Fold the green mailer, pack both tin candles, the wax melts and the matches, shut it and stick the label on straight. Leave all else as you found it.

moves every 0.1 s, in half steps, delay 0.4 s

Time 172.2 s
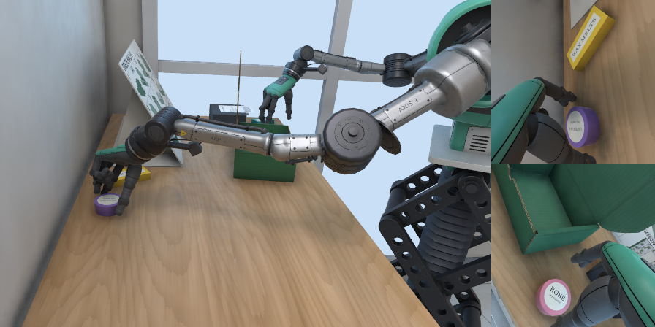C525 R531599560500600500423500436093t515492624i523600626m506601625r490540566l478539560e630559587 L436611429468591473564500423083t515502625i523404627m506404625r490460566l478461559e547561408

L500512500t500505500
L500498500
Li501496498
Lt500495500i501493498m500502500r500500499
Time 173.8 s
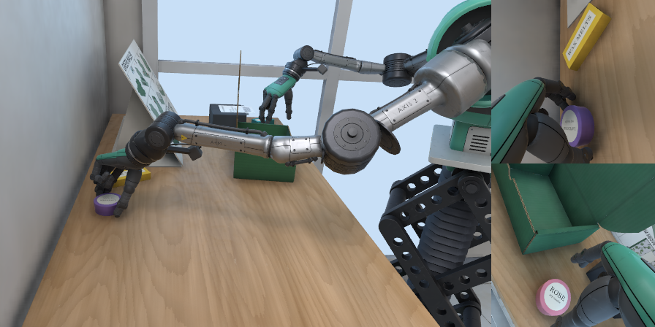C525 R531599560500600500423500436093t515492624i523600626m506601625r490540566l478539560e630559587 L436613429467591473564500423067t515491625i524403625m506416625r490460566l479461559e547562408

Li500506501m500499500
Li500506501
Li500506500
Li500504500
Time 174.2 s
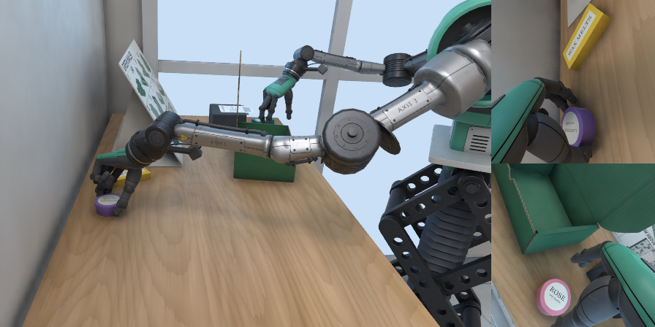C525 R531599560500600500423500436093t515492624i523600626m506601625r490540566l478539560e630559587 L436613429467591473564500423059t515489625i523410625m506420626r490460566l479461559e547562408

Li500504500
Li501505500
hold
hold
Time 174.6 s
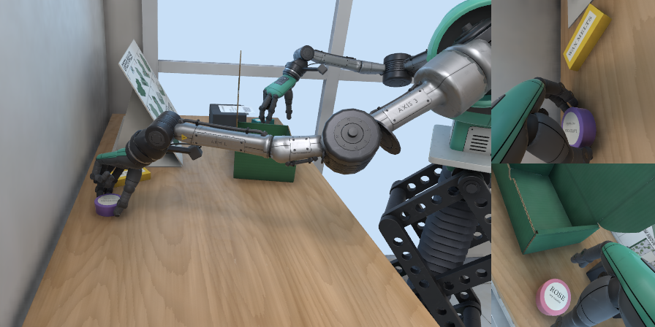C525 R531599560500600500423500436093t515492624i523600626m506601625r490540566l478539560e630559587 L436613429467590473564500423058t515491625i523416625m506419626r490460566l479461559e548562408

Li500505500
Li500505500
Li500505500
Li500505500
Li500505500
Li500502500
Lt500495499i500502499m500503499
Lt500489499i500504499m500505499r500500497l500500498
Lt501486499i500507499m500507499
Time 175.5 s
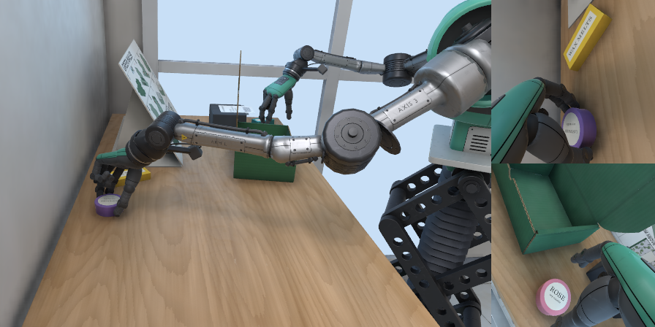C525 R531599560500600500423500436093t515492624i523600626m506601625r490540566l478539560e630559587 L436613429467590473564500423055t515491625i524422626m506419626r490460566l479461559e548562408

Lm500506499r500500497l501500497
Lt501487499i499510499m500508499r500500497
L500494498t500487499r500500497l501499498
L500474498r500500497l500500498
L500452500r500500497l500500498
L500440500
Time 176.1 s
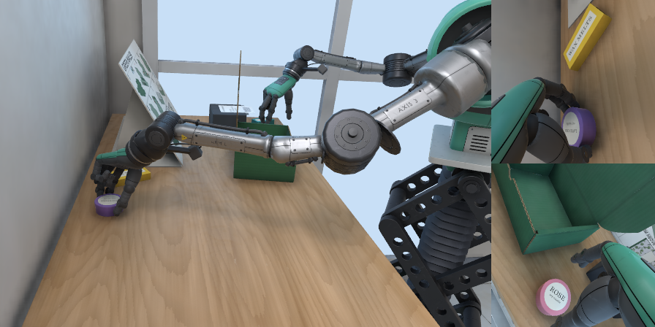C525 R531599560500600500423500436093t515492624i523600626m506601625r490540566l478539560e630559587 L436613429467590473564500423051t515489624i524423625m506421625r490460563l479461557e548562408

L500448500m500506498r500499497l500499498
L500470500
hold
Lr499499499l500499498
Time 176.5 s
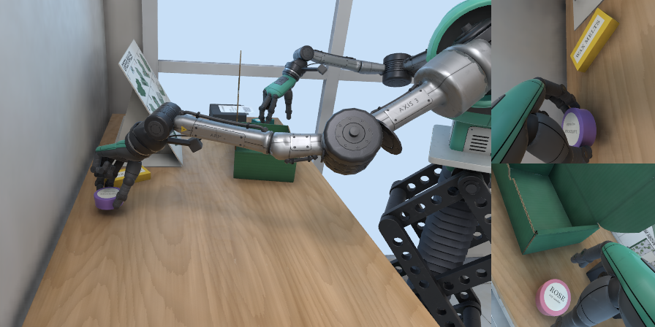C525 R531599560500600500423500436093t515492624i523600626m506601625r490540566l478539560e630559587 L436607429467591473564500423051t515489624i523424625m506422625r490460559l479460554e548561407

hold
L512484503
L537452507500498500500r500498499
L563424511500496500500
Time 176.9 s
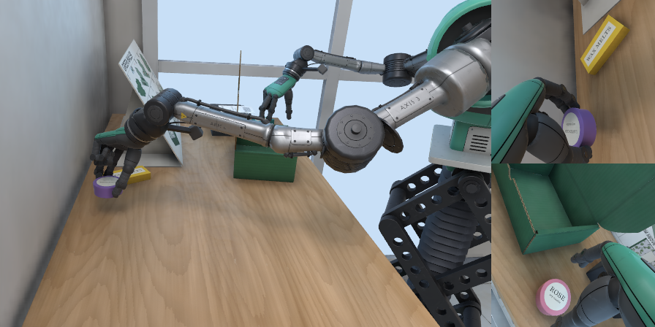C525 R531599560500600500423500436093t515492624i523600626m506601625r490540566l478539560e630559587 L436602429467590473564500423051t515489624i523424625m506422625r491459557l479459552e547560406

L577414512499496498500
L583416513
L587420516500498498500
L590428519500496498500
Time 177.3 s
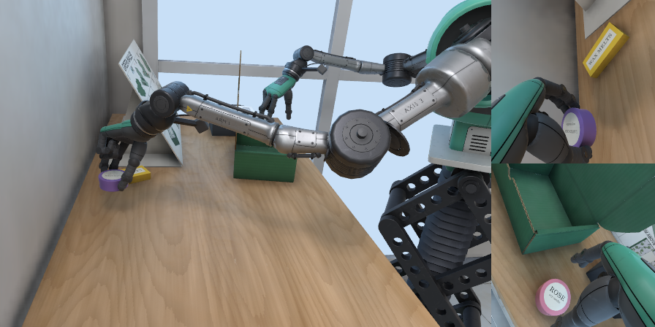C525 R531600560500600500423500436093t515492624i523600626m506601625r490540566l478539560e630559587 L441596430468590472564500424051t515489624i523424625m506422625r490458556l478458551e549560402

L594434520
L597438523499498498500
L601444525499498498500
L602450530499496498500
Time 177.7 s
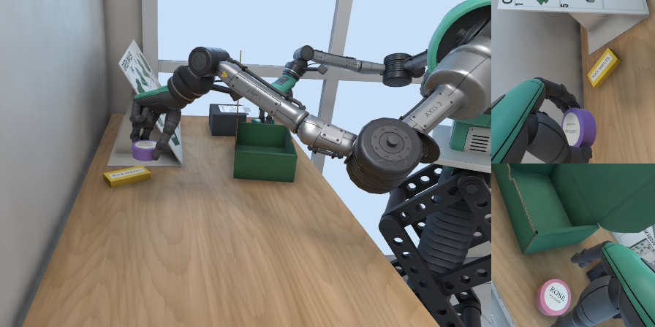C525 R531599560500600500423500436093t515492624i523600626m506601625r490540566l478539560e630559587 L457580433468590471566499425051t515489624i523424625m506422625r490457556l478458551e556560390

L603458534
L604466538500496498500
L604476547
L600486556500496498500
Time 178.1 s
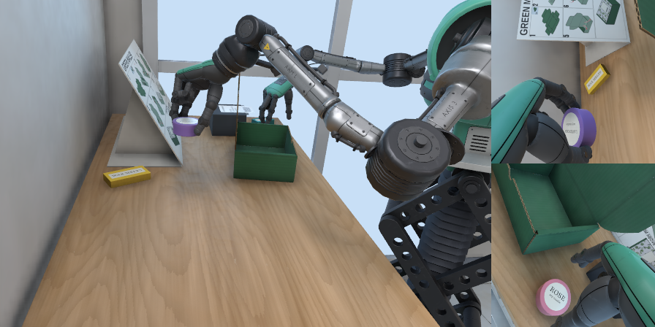C525 R531599560500600500423500436093t515492624i523600626m506601625r490540566l478539560e630559587 L477568438469590470567499426051t515489624i523424625m506422625r490457556l478458551e561557382

L594500565
L586512573500498498500
L573524583500498498500
L559534590502498499500
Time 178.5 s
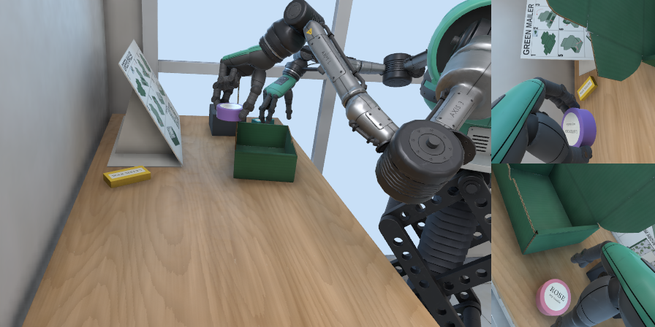C525 R531599560500600500423500436093t515492624i523600626m506601625r490540566l478539560e630559587 L498562447470590470569499427051t515489624i523424625m506422625r490457556l478458551e564556379

L542546594
L527554597502498500500
L510560597
L501564595
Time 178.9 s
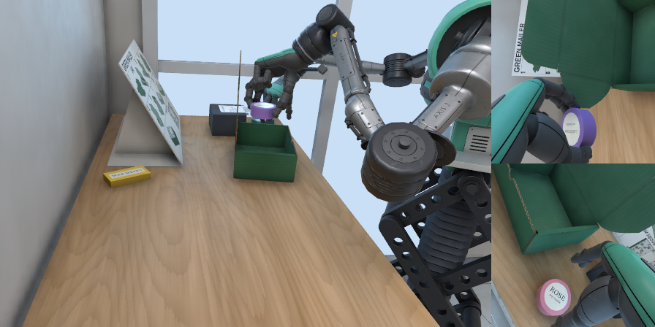C525 R531599560500600500423500436093t515492624i523600626m506601625r490540566l478539560e630559587 L513564460471590469570498429051t515489624i523424625m506422625r490457556l478458551e560560385

L489568592502500500500
L485568583
L484572560
L489576537
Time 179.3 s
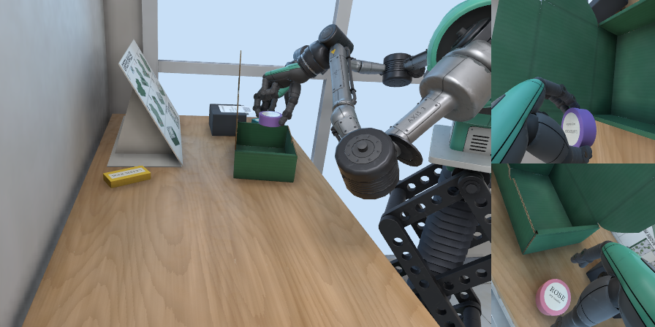C525 R531599560500600500423500436093t515492624i523600626m506601625r490540566l478539560e630559587 L519575479471591469571499430051t515489624i523424625m506422625r490457556l478458551e555568402

L494580515502500500500
L499578504
L499568498
L499558498
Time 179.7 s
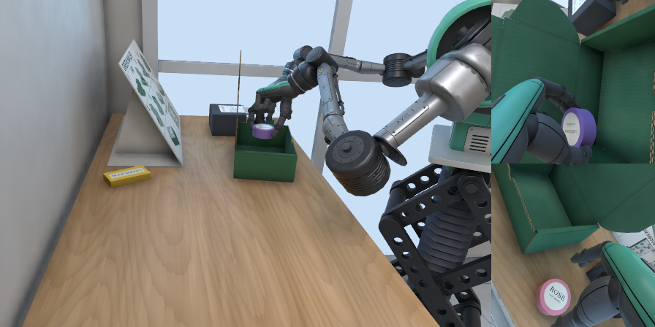C525 R531599560500600500423500436093t515492624i523600626m506601625r490540566l478539560e630559587 L516591497471591469571499430051t515489624i523424625m506422625r490457556l478458551e555574414

L499544498
L500532500
hold
L502504500
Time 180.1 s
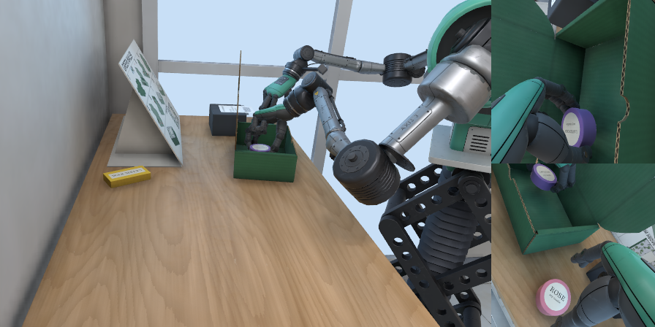C525 R531599560500600500423500436093t515492624i523600626m506601625r490540566l478539560e630559587 L516604498471591470571499430051t515489624i523424625m506422625r490457556l478458551e560577413

hold
hold
Lt500491499i500505499m500504499
Lt500499500i500501500m500501500
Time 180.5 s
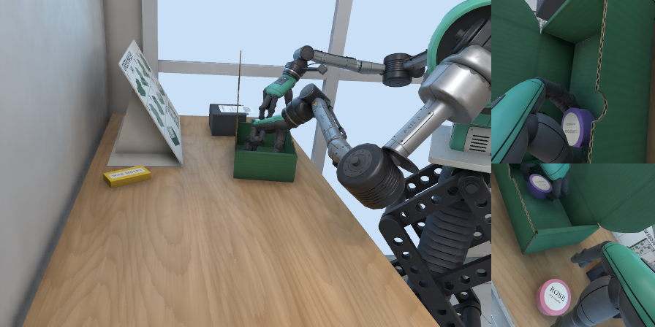C525 R531599560500600500423500436093t515492624i523600626m506601625r490540566l478539560e630559587 L515611498471591470571500430051t515489624i523424625m506422625r490457556l478458551e562579412

Lt500501500i500499500m500499500
Lt500501500i500498500m500498500
Lt500501500i500498500m500498500
Lt500502500i500497500m500497500
Lt500504500i500492500m500494500r500502502l500501502
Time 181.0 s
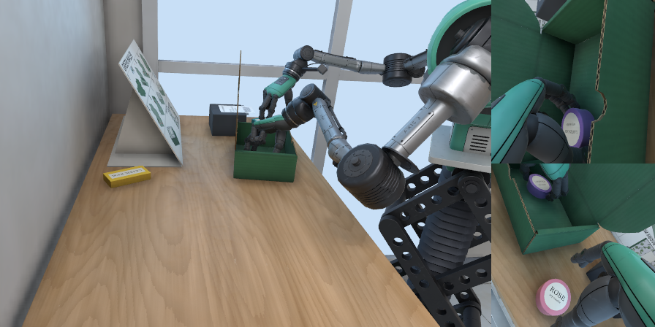C525 R531599560500600500423500436093t515492624i523600626m506601625r490540566l478539560e630559587 L516611498471591470571500430053t515491624i524424625m506422625r490457556l478458551e562579412

Lt500503500r500501504l500501503
Lt500499500r500502507l501502506
Lt500498500l500500504
L500490498r500500504l500500502
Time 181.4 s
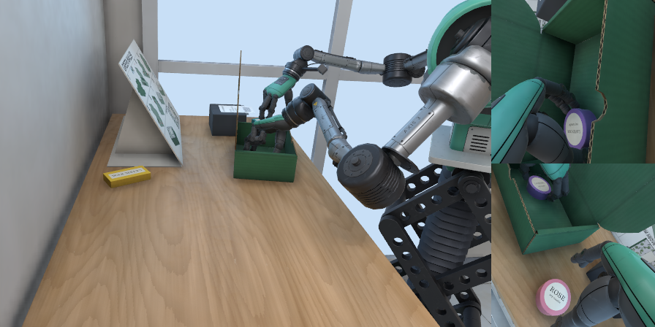C525 R531599560500600500423500436093t515492624i523600626m506601625r490540566l478539560e630559587 L516611498471591470571500430057t515493624i524421625m506419625r490457556l478458551e562579412

L500466498r500500502l500500502
L500438500r500500502
L500416500r500500502
L501406494500500500500r500500502l500500502
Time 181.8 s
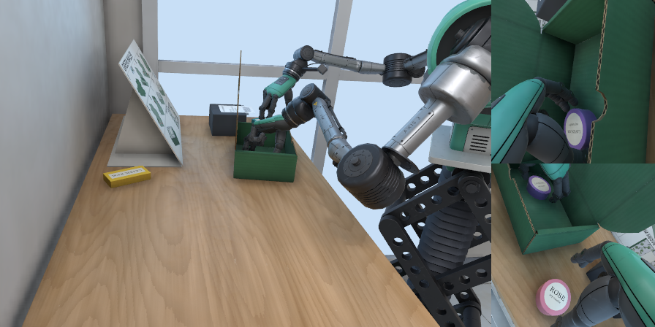C525 R531599560500600500423500436093t515492624i523600626m506601625r490540566l478539560e630559587 L516611498471591470571500430063t515493624i524414625m506415625r490459563l478460556e562579412

L503402478503502503500r500501501
L505406460505504505500
L506414438506506508500l501501501e492470439
L507420426510508511500
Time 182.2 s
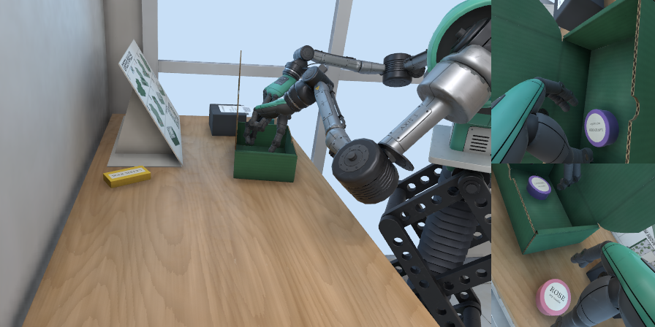C525 R531599560500600500423500436093t515492624i523600626m506601625r490540566l478539560e630559587 L516598498470591470571500430063t515493624i524414625m506415625r490459565l478460558e559577414

L503424417512510511500
L497428417510510511500
L485432416510508511500
L471438419510508511500
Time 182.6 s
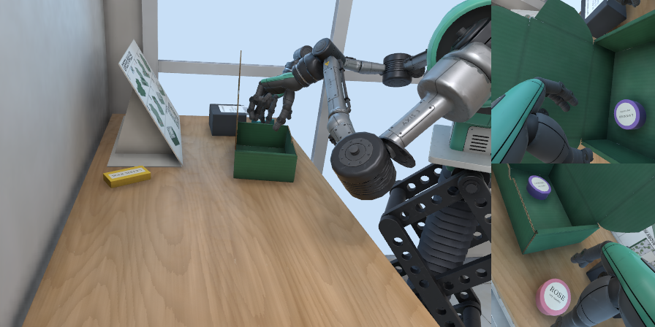C525 R531599560500600500423500436093t515492624i523600626m506601625r490540566l478539560e630559587 L516582491467591474569505428063t515493624i524414625m506415625r490460566l478460559e556572408

L456446422510510511500
L441456429510510511500
L422472439508508508500
L406492454507506506500
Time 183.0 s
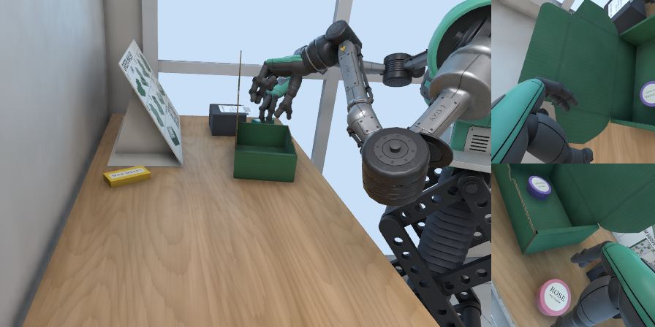C525 R531599560500600500423500436093t515492624i523600626m506601625r490540566l478539560e630559587 L515567475458589484563516424063t515493624i524414625m506415625r490460566l479461560e560563388

L397512468503504505500
L395526482500504502500
L399536493498502500500
L401546502497500497500
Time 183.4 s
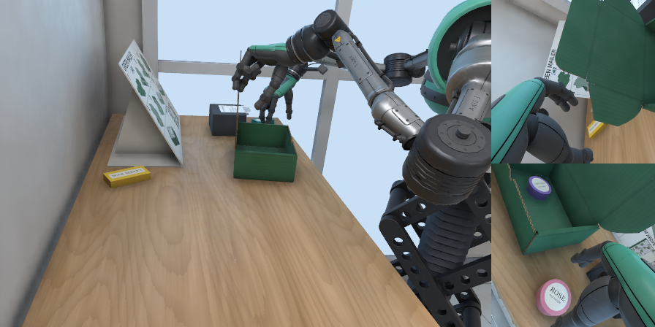C525 R531599560500600500423500436093t515492624i523600626m506601625r490540566l478539560e630559587 L502557459451587494556526421063t515493624i524414625m506415625r490460566l479461560e570552371

L404554508495498497500
L407558513493498496500
L412562518491498494500
L415566521491498494500
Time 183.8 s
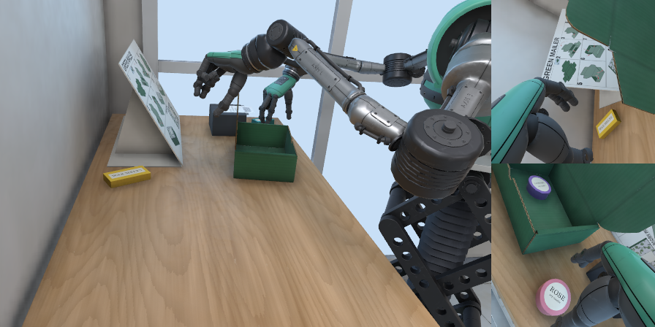C525 R531599560500600500423500436093t515492624i523600626m506601625r490540566l478539560e630559587 L481563456451587495554526420063t515493624i524414625m506415625r490460566l479461560e567551373

L416570524489496493500
L418574526487496493500
L422574527488494491500
L424576527486494491500
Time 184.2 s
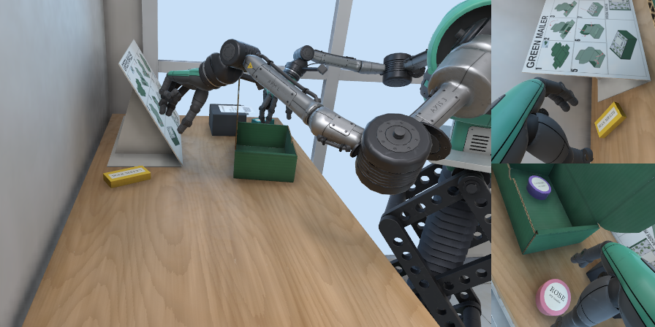C525 R531599560500600500423500436093t515492624i523600626m506601625r490540566l478539560e630559587 L462575457455589490556519420063t515493624i524414625m506415625r490460566l479461560e557557386

L428576528484494490500
L438568527485496492500
L467538519491496496500
hold
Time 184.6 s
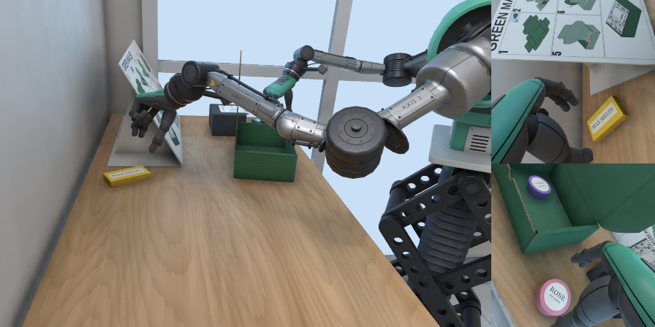C525 R531599560500600500423500436093t515492624i523600626m506601625r490540566l478539560e630559587 L446590461462591482560510421063t515493624i524414625m506415625r490460566l479461560e548560403

hold
L502498500
R500508500t500503500i500500499m500496500
R500534502t500504500i500499499m500495500
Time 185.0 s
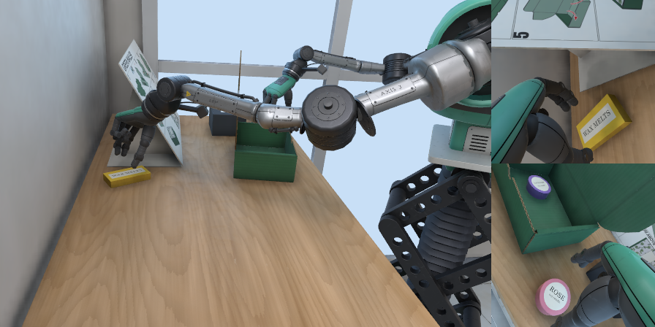C525 R531600560500600500423500436093t515492624i523600626m506601625r490540566l478539560e630559587 L436602464468591474563500423063t515493624i524414625m506415625r490460566l479461560e541556422

R501556502t500504500i500500499
R504562501
R502548500i501504498 L500498500
R502528499i501504498
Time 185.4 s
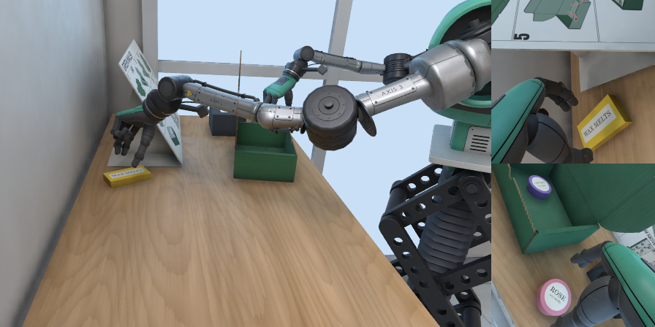C525 R531600560500600500423500436089t515494625i523598627m506599625r490540566l478539560e630559587 L436602464467591473563500423063t515493624i524414625m506415625r490460566l479461560e541556422

Rt500502500i501507498m500498500
Rt500499500i500508498m501500500
Rt500499500i500504498m500501500
Rt500503500i500501499m500497500
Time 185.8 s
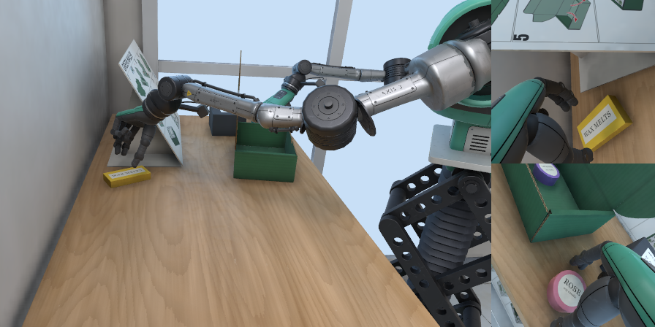C525 R531612560500600500423500436084t515497625i523595627m506597625r490540566l478539560e631562585 L436602465467591473563500423063t515493624i524414625m506415625r490460566l479461560e541556422

Ri500498499m500495500
Ri500496500m500495500
Rt500504500i500496500m500495500
Rt500504500i500495500m500495500
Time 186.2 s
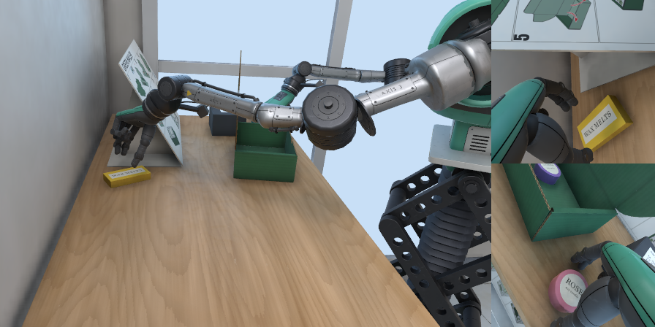C525 R531612560500600500423500436086t515497625i523600626m507596625r490540566l478539560e631563585 L436602465467591473563500423063t515493624i524414625m506415625r490460566l479461560e541556422

Ri500496500m500495500
Rt500503500i500496500m500495500
Rt500503500i500496500m500495500
Rt500503500i500496500m500495500
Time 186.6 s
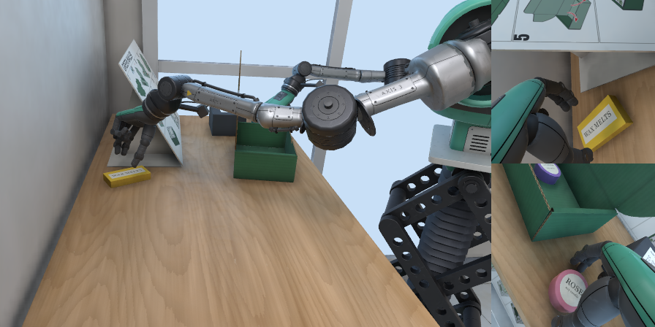C525 R531612560500600500423500436075t515502625i523595626m506590625r490540566l478539560e631563585 L436602465467591473563500423063t515493624i524414625m506415625r490460566l479461560e541556422

Rt500503500i500496500m500495500
Rt500503500i500496500m500495500
Rt500504500i500496500m500495500
Ri500496500m500495500
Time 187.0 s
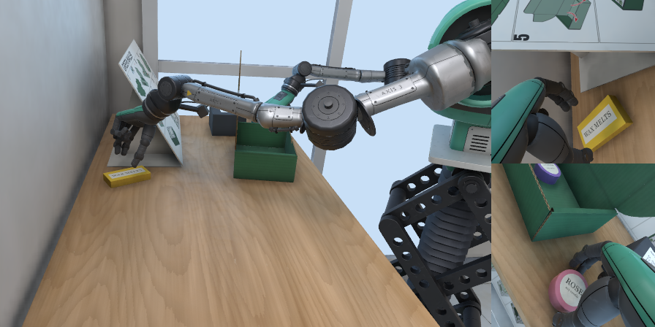C525 R531612560500600500423500436067t515506625i523591626m506584625r490540566l478539560e631563585 L436602465467591473563500423063t515493624i524414625m506415625r490460566l479461560e541556422

Rt500504500i500495500m500498500
Rt500499500i500495500m500500499
Ri500495500
Ri500495500
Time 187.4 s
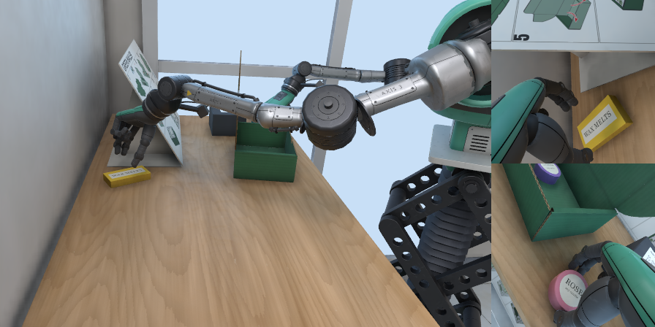C525 R531612560500600500423500436058t515509625i523586626m506579625r490540566l478539560e631563585 L436602465467591473563500423063t515493624i524414625m506415625r490460566l479461560e541556422

Ri500495500
Ri500495500m500500501
Ri500499500
Rt500506500i500498500m500498500l501500499
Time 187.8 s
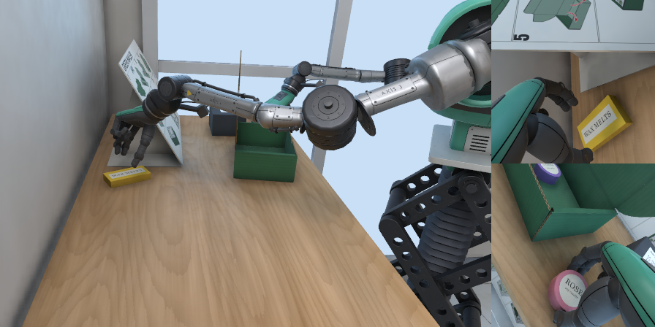C525 R531612560500600500423500436055t515509625i523579626m506578625r490540566l478539560e631563585 L436602465467591473563500423063t515493624i524414625m506415625r490460566l479461560e541556422

Rt501512499i500497499m500496499r500500497l501500497
Rt501515499i500494499m500494498
Rt501513499r500500497
R500492500t501513499i499490499m500492499r500500497l501500498
R500472500m500493499l501500498
R500452500t501514499i499491499r500500497l500500498
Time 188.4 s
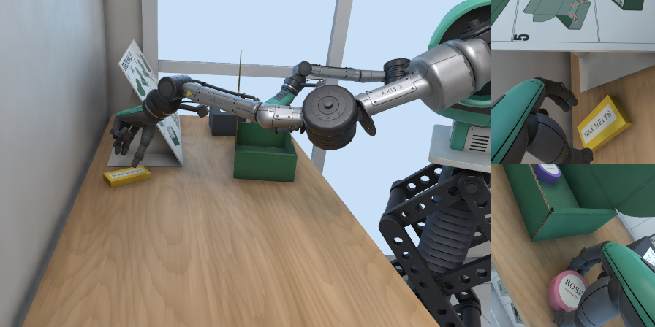C525 R531612560500600500423500436052t515510625i524576626m506577625r490540565l479539559e631563585 L436602465467591473563500423063t515493624i524414625m506415625r490460566l479461560e541556422

R500442500r500500497l500500498
R500448500
R500470500r500501497l500501498
hold
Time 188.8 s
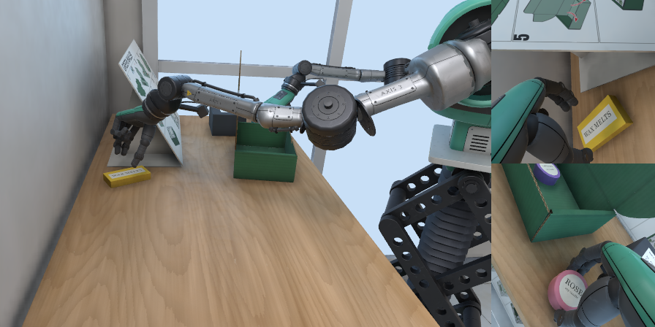C525 R531610560500600500423500436050t515510624i524576626m506576625r490540561l479539556e631562585 L436602465467591473563500423063t515493624i524414625m506415625r490460566l479461560e541556422

hold
Rr499501499l500501499
R500498498
R492474480500504500500
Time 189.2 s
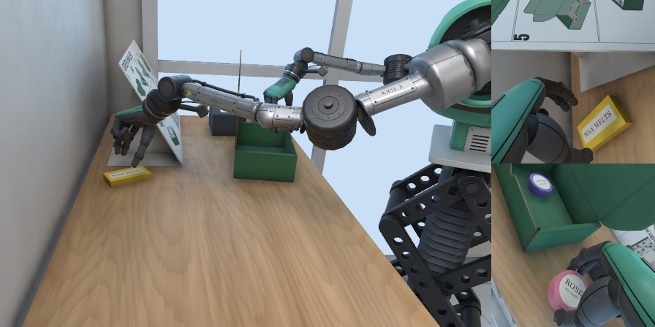C525 R531601560500600500423500436050t515510624i524575626m506576625r491540559l479539554e631560587 L436602465467591473563500423063t515493624i524414625m506415625r490460566l479461560e541556422

R482440455500508500500r500501499l500501499
R476426427500510502500
R476434408500510500500
R479456397500512500500
R478474392500512500500
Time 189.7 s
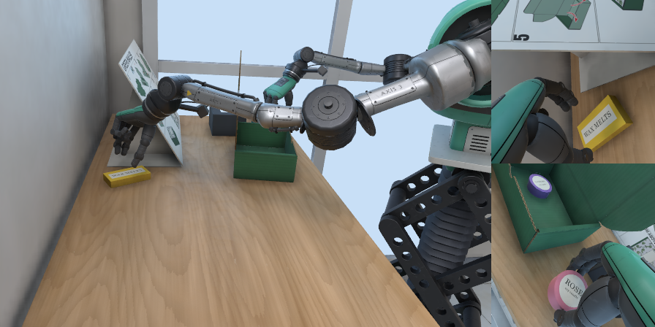C525 R531599559500600500423500437050t515510624i524575626m506576625r490541557l478541552e630559587 L436602465467591473563500423063t515493624i524414625m506415625r490460566l479461560e541556422

R474494391500510500500
R467510394500510500500e443506454
R469528413502508500500
R475546439502506500500
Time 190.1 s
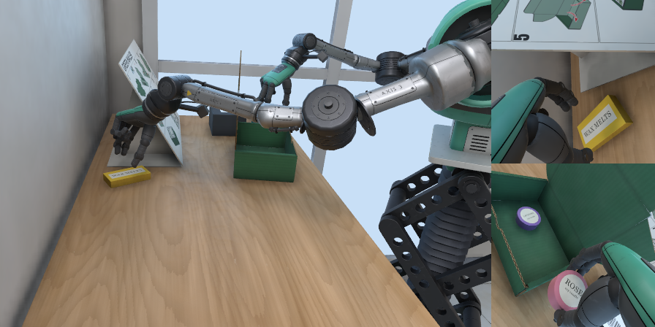C525 R527587544500600500419500441050t515510625i524575626m506576625r490542556l478542551e622558584 L436602465467591473563500423063t515493624i524414625m506415625r490460566l479461560e541556422

R485564468
R494576488
R500574498
R502564500
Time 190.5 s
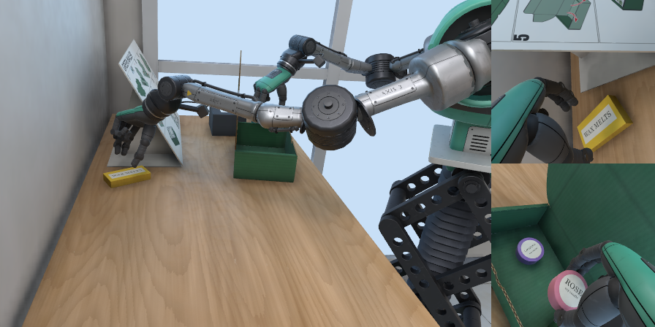C525 R521587523500600500415500448050t515510625i524575626m506576625r490542556l478542551e611559575 L436602465467591473563500423063t515493624i524414625m506415625r490460566l479461560e541556422

R502550500
R502540500
R500524502
hold
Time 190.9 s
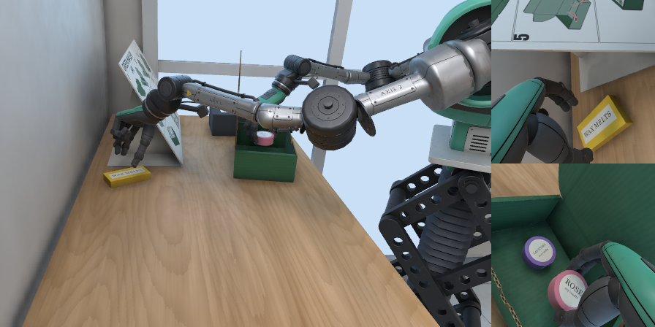C525 R518602517500600500414500449050t515510625i524575626m506576625r490542556l478542551e611564570 L436602465467591473563500423063t515493624i524414625m506415625r490460566l479461560e541556422

R500500500
hold
R502500500t501513499i499493499m500495499r500501500
Rt500506500i499497500m500498500
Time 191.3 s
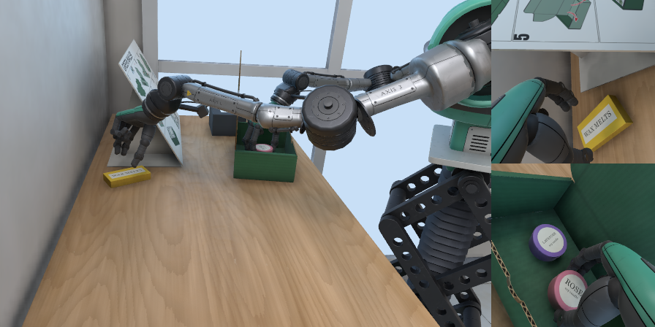C525 R518610517500600500414500449050t515510624i524575626m506576625r490542556l478542551e613567569 L436602464467591473563500423063t515493624i524414625m506415625r490460566l479461560e541556422

Rt500499500i500501500m500501500r500499500
Rr500499500
R500500500t500498500i500502500m500502500
Rt500498500i500502500m500502500
Rt500496500i500504500m500504500
Ri500508500m500507500r500499502l500498504
Rt500499500r500499506l500499503
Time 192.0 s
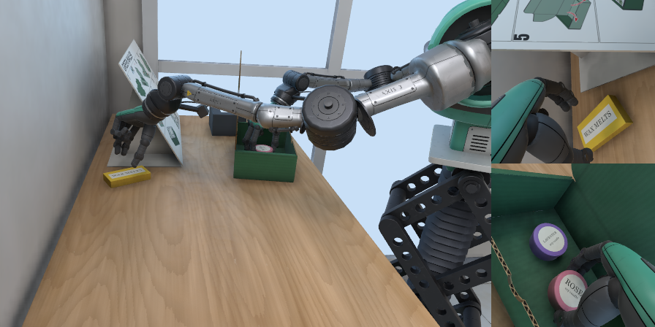C525 R518611517500600500414500449054t515509625i524577626m506578625r490542556l478542551e613567569 L436602465467591473563500423063t515493624i524414625m506415625r490460566l479461560e541556422

Rt500502500l501498506
R500498500t500503500l500500503
R500478500r500500502l500500503
R500452500r500500502l500500502
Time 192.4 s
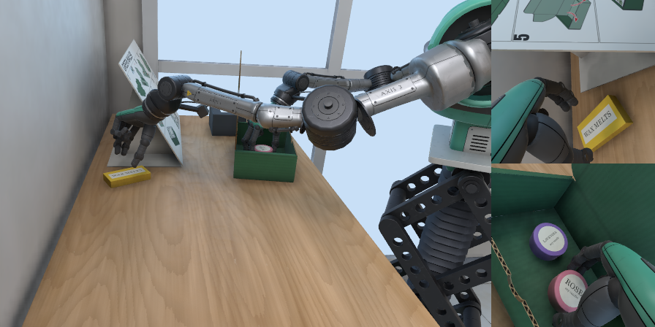C525 R518611517500600500414500449063t515505625i524583626m507583625r490541557l478541553e613567569 L436602465467591473563500423063t515493624i524414625m506415625r490460566l479461560e541556422

R500422500
R502406500r500500502
R504412511500508500500r500500502l501500501
R508432528502516500500
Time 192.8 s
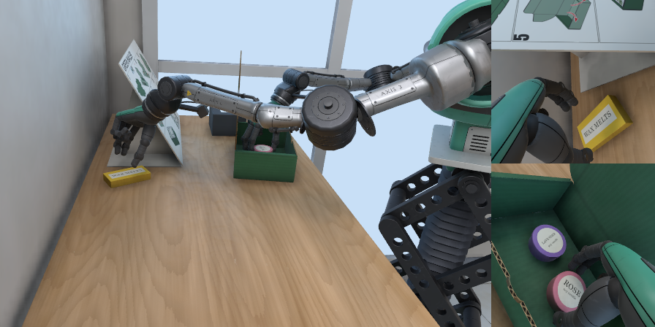C525 R518610517500600500414500449063t515507625i524586626m507585625r490541562l478540557e613567569 L436602465467591473563500423063t515493624i524414625m506415625r490460566l479461560e541556422

R512462546504526499500r500500502e514482528
R517482561504534499500l500499501
R516494572504538499500
R515496575506540499500
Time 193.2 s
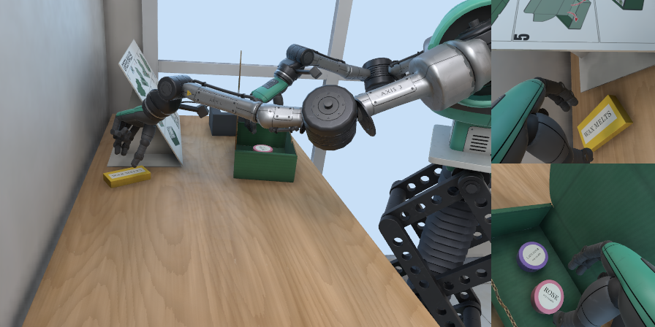C525 R519592518499600501412500453063t515508625i524586626m507585625r490541565l479540559e610562572 L436602464467591473563500423063t515493624i524414625m506415625r490460566l479461560e541556422

R513494577506540499500
R511492576506540499500
R509492578507540497500
R509494578509538498500
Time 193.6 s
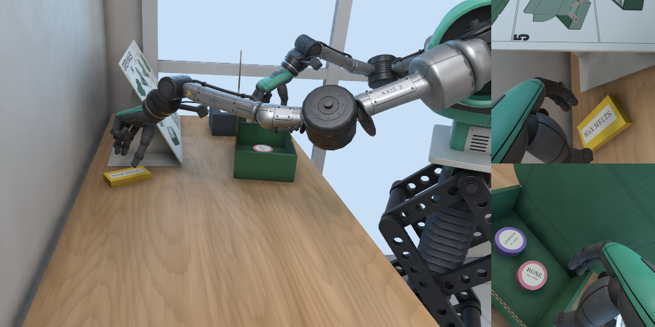C525 R522588531500600503403501474063t515508625i524586626m507585625r490541566l479539560e615560578 L436602465467591473563500423063t515493624i524414625m506415625r490460566l479461560e541556422

R506496579508540500500
R505496577506540499500
R503500577507540497500
R499502574507538497500
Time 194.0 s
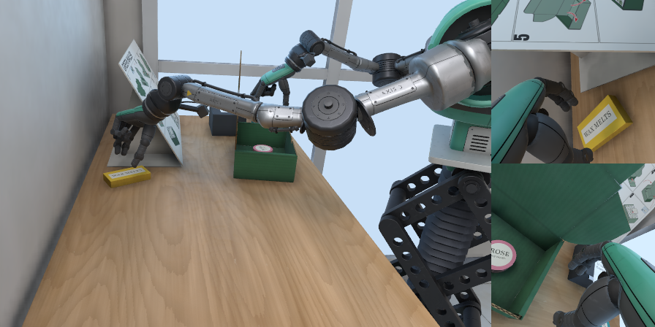C525 R524587545502600507400502499063t515508625i524586626m507585625r490541566l479539560e620559582 L436602465467591473563500423063t515493624i524414625m506415625r490460566l479461560e541556422

R497508573507538497500
R496510571506540499500
R494516569509540498500e488492497
R493522566509540498500
